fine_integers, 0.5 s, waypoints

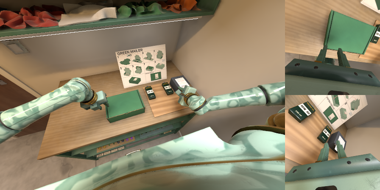R 407 -374 1023, 85 -15 -51, 41 -41 81, 25. L 422 109 1038, 18 -17 -97, 3 -98 17, 34. Base. Camera 96 -22 1514, 57 -18 -80, -30 -95 0
40656,-37434,102293,19749,11458,9919,2500,42218,10888,103783,29584,675,2611,3400,0,0,0

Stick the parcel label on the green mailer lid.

41336,-48892,100398,13774,13690,10716,2500,42283,10973,103745,29589,676,2609,3400,-5,0,2
